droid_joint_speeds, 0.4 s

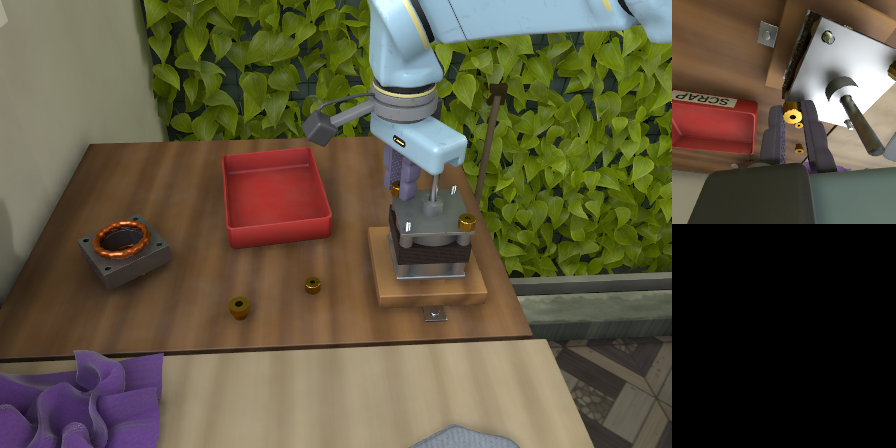R joints 2 41 -52 88 11 80 66, 517 -298 106, 0 0 -100, -51 86 0, 15. Torso joints 366. Camera 618 215 463, -5 -77 -63, -100 6 1

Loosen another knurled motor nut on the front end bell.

[0.33, -0.20, 0.67, -0.01, -0.39, -0.20, -1.76, 1.00, 0.000]
